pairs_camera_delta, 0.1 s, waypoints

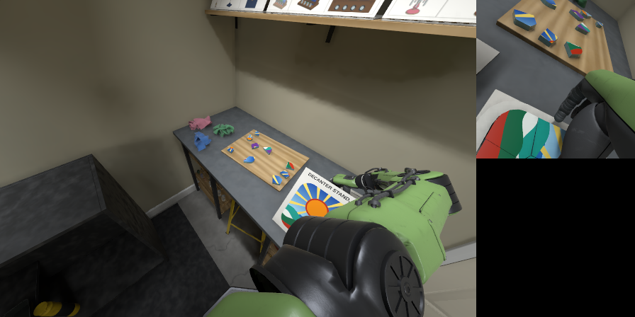R 475 169 790, -1 71 70, -61 -56 56, 37, tips 14 11 124, 15 81 125, 6 45 63, -10 43 55. Base. Head -40 45. Camera 723, 0 -71 -71

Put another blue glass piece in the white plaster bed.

position x=+0 y=-13 z=-12 rotation rx=-1.8 ry=-2.0 rz=+1.1 grip=-1 thumb thumb_x=+0 thumb_y=+0 thumb_z=+0 index index_x=+0 index_y=+1 index_z=+0 middle middle_x=+0 middle_y=-2 middle_z=+10 ring ring_x=+0 ring_y=-2 ring_z=+8 | base forward=+0 left=+0 turn_left=+0.0 | head pan=+0.2 tilt=+0.0
